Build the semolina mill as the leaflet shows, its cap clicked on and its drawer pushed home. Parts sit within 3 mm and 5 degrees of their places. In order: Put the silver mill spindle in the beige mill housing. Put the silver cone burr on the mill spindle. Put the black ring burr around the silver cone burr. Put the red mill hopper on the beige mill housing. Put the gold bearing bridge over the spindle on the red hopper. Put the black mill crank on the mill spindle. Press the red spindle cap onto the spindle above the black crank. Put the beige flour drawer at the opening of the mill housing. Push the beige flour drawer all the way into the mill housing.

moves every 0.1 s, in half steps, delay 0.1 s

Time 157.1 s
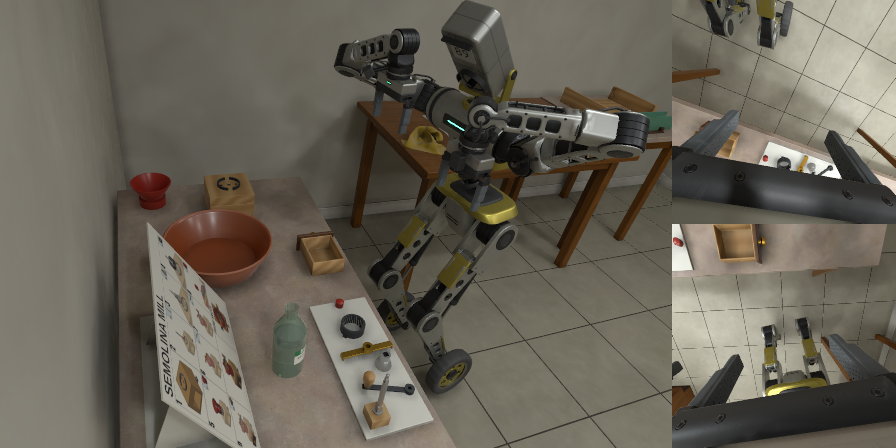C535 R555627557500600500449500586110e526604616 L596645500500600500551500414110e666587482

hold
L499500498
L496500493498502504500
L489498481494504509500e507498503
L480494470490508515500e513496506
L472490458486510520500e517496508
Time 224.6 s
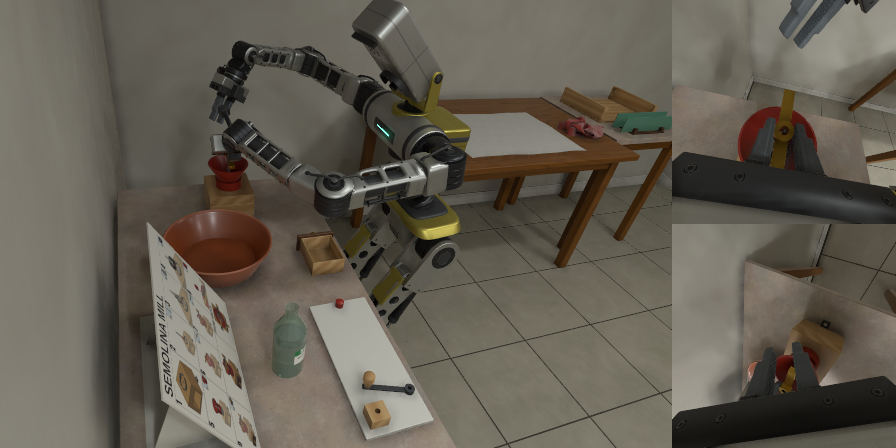C535 R430655590467585459554552566022e493625666 L444664563472561574594500535023e519643484

L501510495
L501508497
L502506499
L500506500496500500500
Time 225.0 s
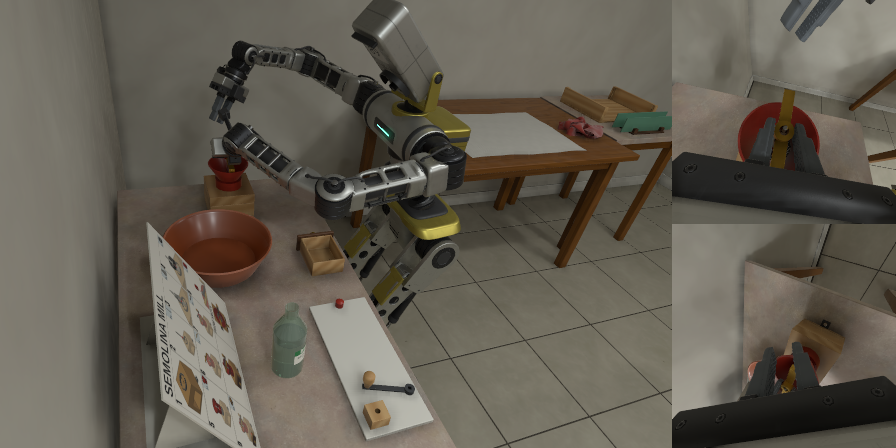C535 R430655590467585459554552566022e493625666 L444666562472561574594500535023e520644483

L500508500492500498500
L498508501491500496500
L500510500493500497500
L499510503496500498500
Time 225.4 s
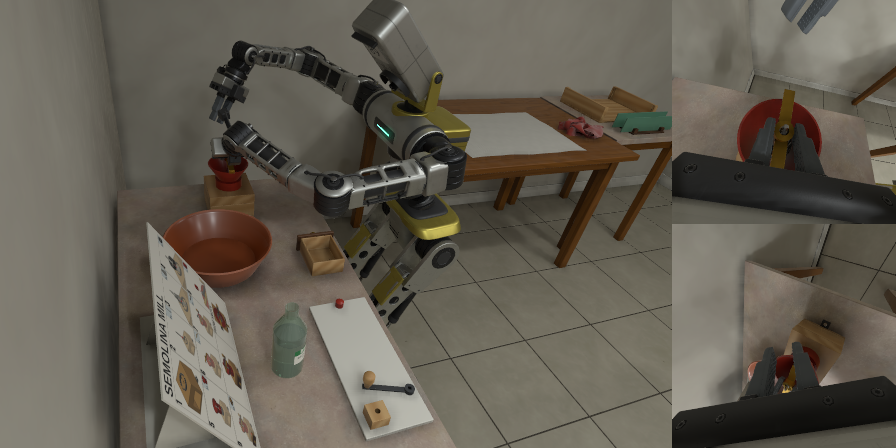C535 R430655590467585459554552566022e493625666 L444668562473566570594500535023e519643484

L499508505496500498500
L499508505495500499500
L498508501495500499500
L499508498493500497500
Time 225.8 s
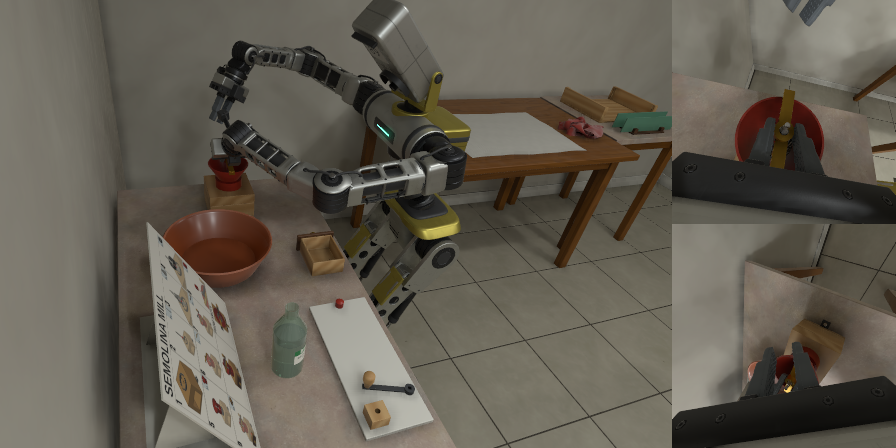C535 R430655590467585459554552566022e493625666 L444670563474568568594500535023e518642486

L502508499492500498500
L502504499495500499500
hold
L500502500
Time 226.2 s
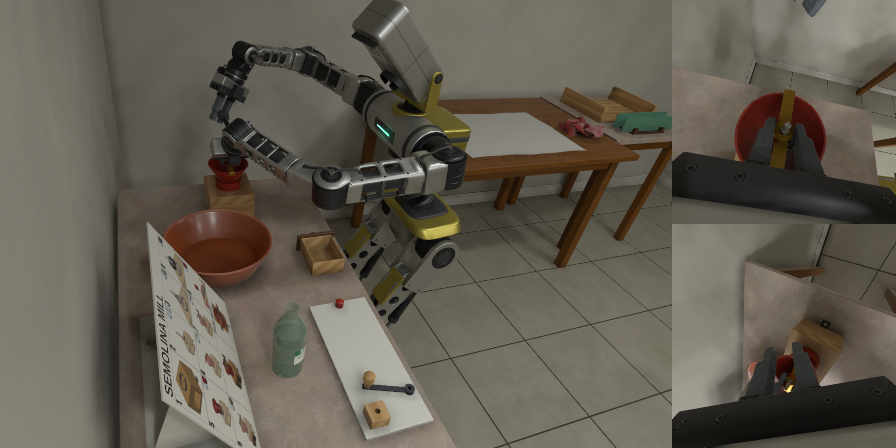C535 R430654590467585459554552566022e493625666 L444672563475572565594500535023e517641488

hold
L500502500500500500517
hold
hold
hold
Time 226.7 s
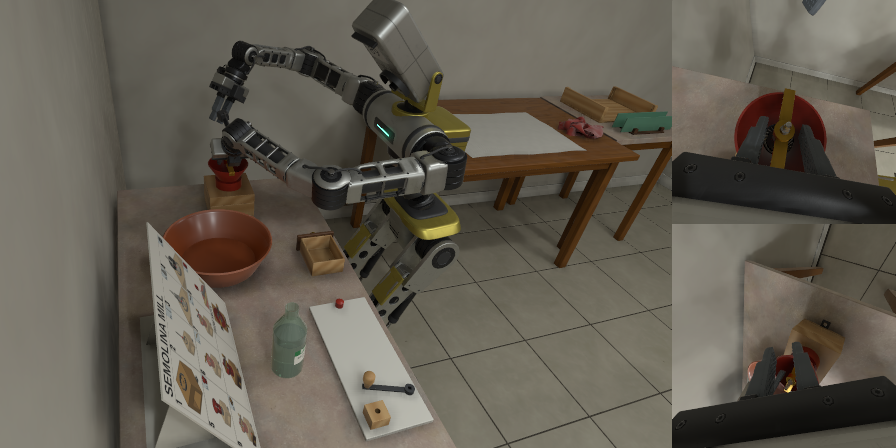C535 R430655590467585459554552566022e493625666 L444672563476572565594500535040e517641488

hold
L500490500
L500476500
L507462489
L515452475
L529448455
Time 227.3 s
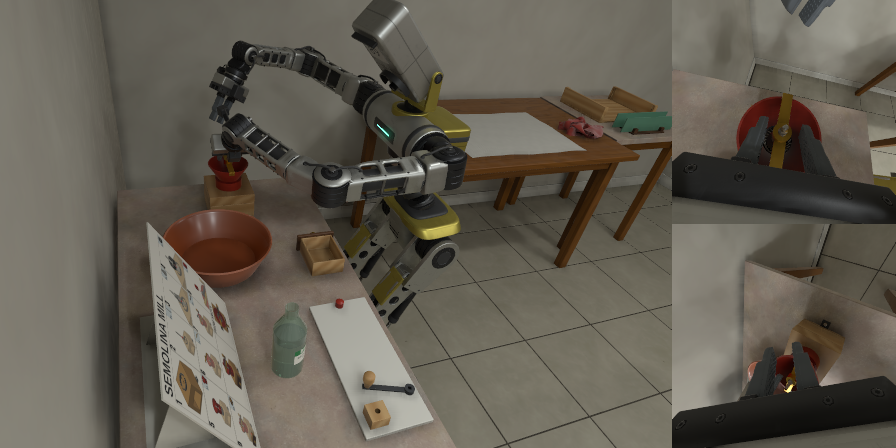C535 R430655590467585459554552566022e493625666 L445667562476572565594500535040e518638487

L543446439
L551452427
L557460421
L559468420
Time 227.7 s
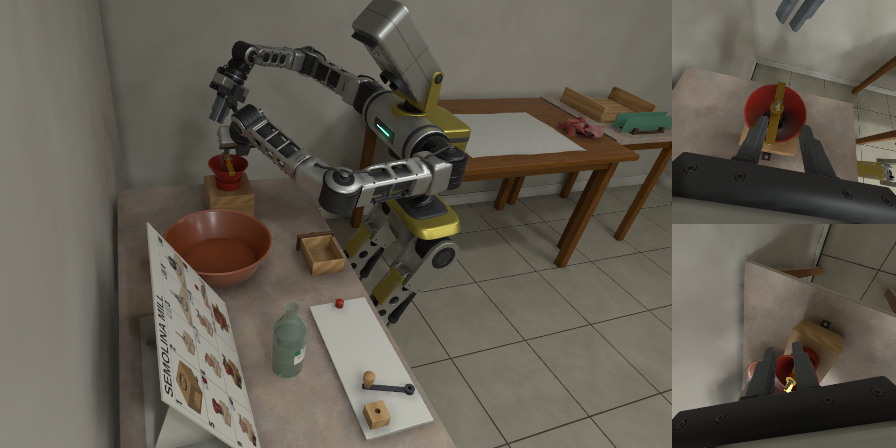C535 R430655590467585459554552566022e493625666 L453656550475572565594501535040e524634473

L560476421
L553486430
L545498442
L531510462
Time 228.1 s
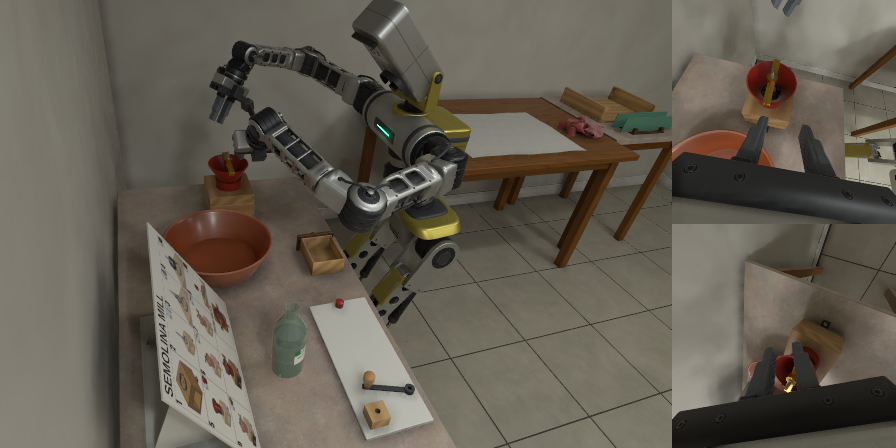C535 R430654590467585459554552566022e493625666 L465650533475572565593501536040e535634458

L517520482
L507518496
hold
hold
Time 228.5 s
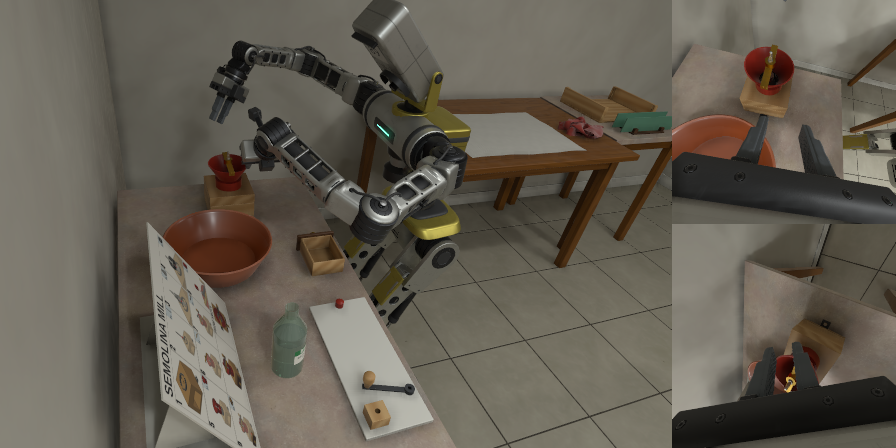C535 R430655590467585459554552566022e493625666 L470653528475572565594500535040e540636454

hold
B498500494
B493500479
L499500503 B486500461
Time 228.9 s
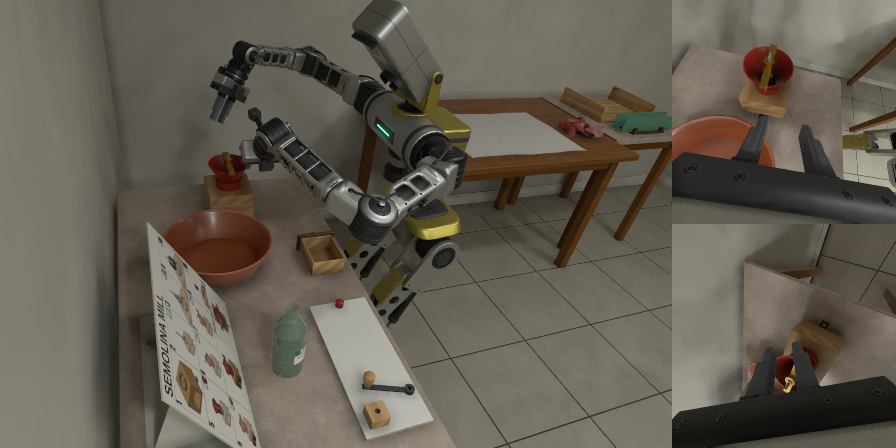C535 R431655592467585460555552565022e494625667 L470654529476572566594500534040e540636454

R501498506 B481501447
B478501439
B478501438
L500500500 B480501444
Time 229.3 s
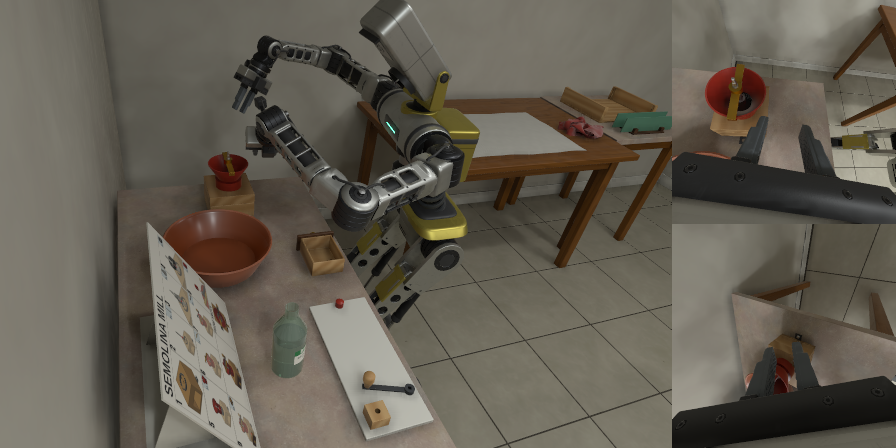C535 R445654619461585466565552555022e517625681 L473654551487572568598500518040e531636463

B485501456
B491501472
R498502497502500499500
R497502495 L498500497
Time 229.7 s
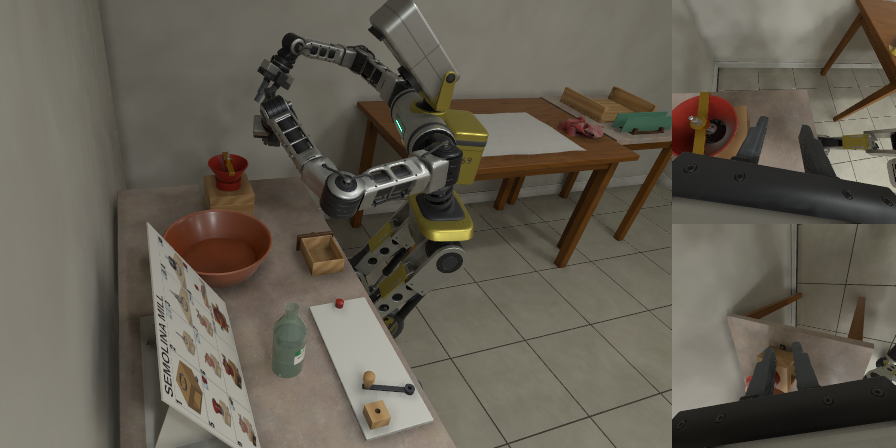C535 R457654636457585470571553547022e539625690 L478654565495572569600500507040e523636473

hold
hold
R501500502
hold
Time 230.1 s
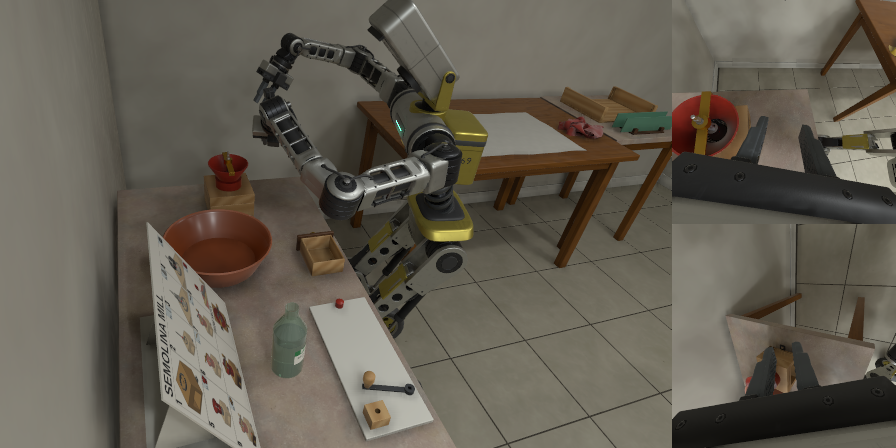C535 R457655635457585471571552548022e539625690 L477653564495572569600500507040e523636473

hold
L508504486491484485505
L516508469481466469500
L525510452478454464497
L534514440478452464500
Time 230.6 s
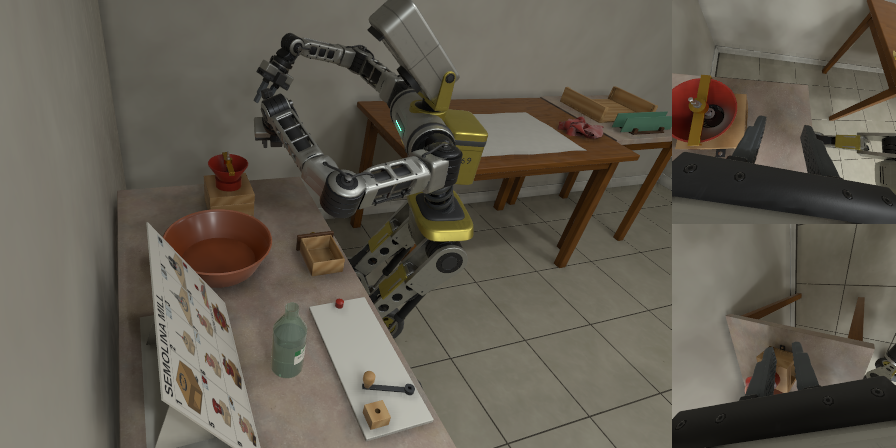C535 R457655635457585471571552548022e539625690 L479654561495577564598490519045e524634471

L541518426476450465500
L547520415476448468500
L550522409476450472500
L552524405478452476500
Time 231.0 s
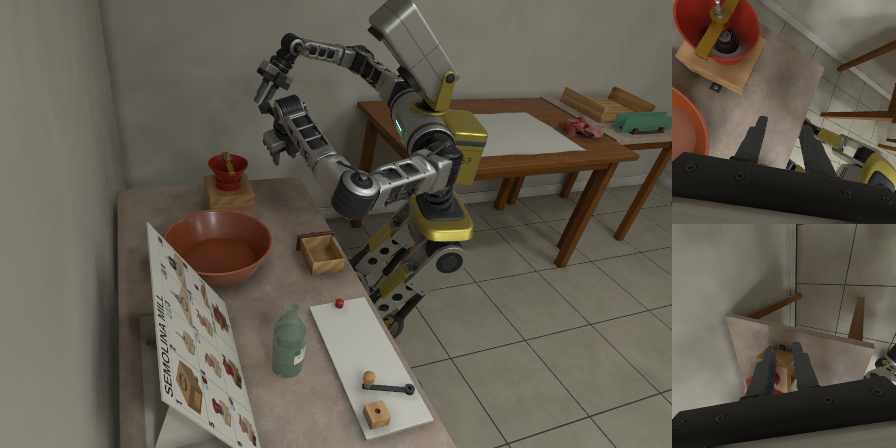C535 R457655635457585471571552548022e539625690 L488658545495588548578473557042e531629463

L554524404480454479500
L557524405481458481500
L557524405483462484500
L555524406484462486500
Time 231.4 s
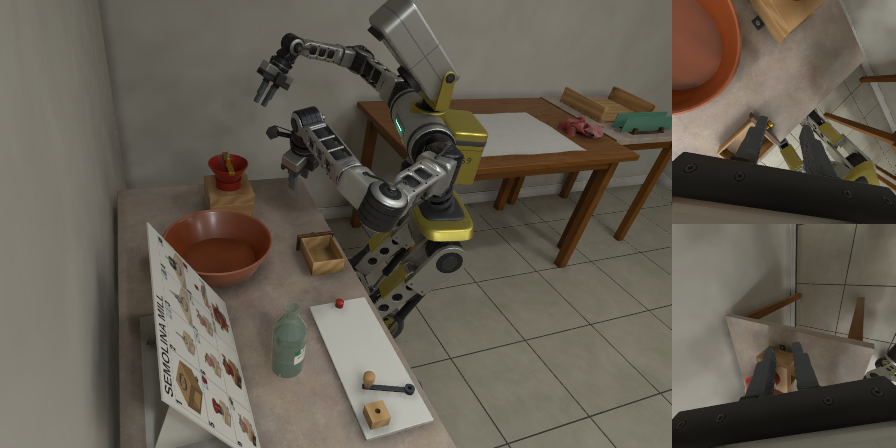C535 R457655635457585471571552548022e539625690 L499663525495594533549473583042e545628451

L554524404484464489500
L554522404485466490500
L555522406486468492500
L555524406486470492500
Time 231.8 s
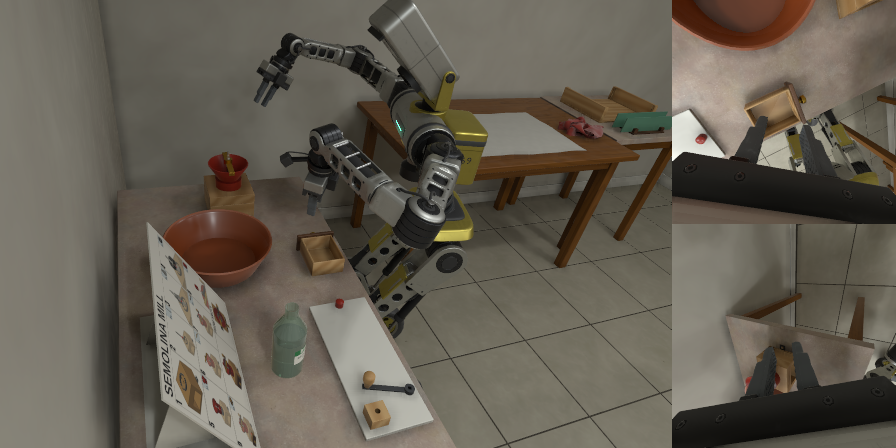C535 R457655635457585471571552548022e539625690 L511668504496598521522480596042e564629443

L555524406487470494500
L553522407488470496500
L554522408488470496500
L553524407486472497500
